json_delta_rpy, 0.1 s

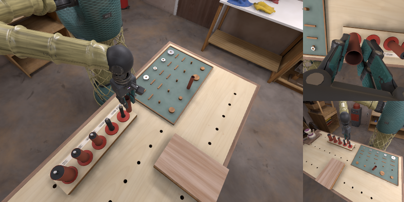R 762 -240 1144, 0 0 -100, 8 -100 0, 26. Base. Camera 1072 -382 1697, -37 35 -86, 63 78 4

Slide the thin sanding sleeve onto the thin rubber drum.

{"arm": {"position": {"x": -3.2, "y": -22.3, "z": 6.7}, "rotation": {"roll": 0.0, "pitch": 0.1, "yaw": -1.1}, "grip": 0.21}}
